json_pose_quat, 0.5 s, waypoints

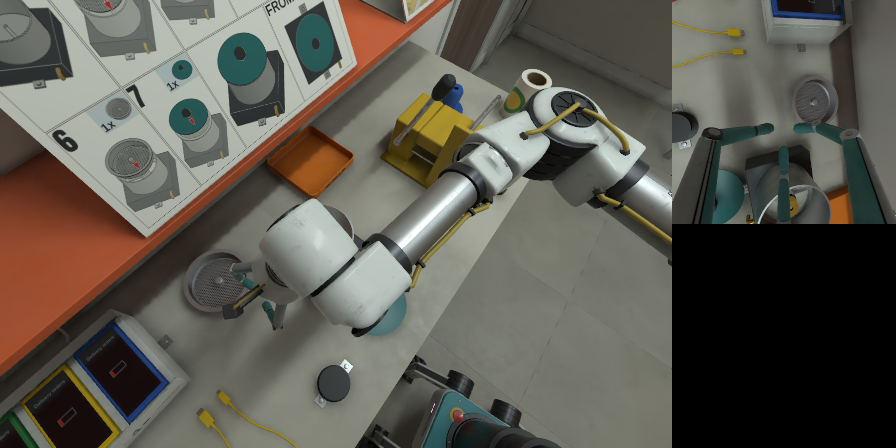R 675 35 143, 30 9 -95, 69 -71 15, 34, tips 0 -24 199, 20 12 199, -20 11 199. Camera 508 110 725, 20 -40 -89, -84 -53 5
{"arm": {"position": [0.675, 0.035, 0.143], "rotation": [0.017, 0.911, 0.382, 0.156], "gripper": 0.034, "thumb": [0.000, -0.024, 0.199], "index": [0.020, 0.012, 0.199], "middle": [-0.020, 0.011, 0.199]}}

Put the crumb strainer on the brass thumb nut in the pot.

{"arm": {"position": [0.806, 0.062, 0.076], "rotation": [0.017, 0.895, 0.401, 0.195], "gripper": 0.030, "thumb": [0.000, -0.021, 0.200], "index": [0.019, 0.011, 0.199], "middle": [-0.019, 0.010, 0.200]}}
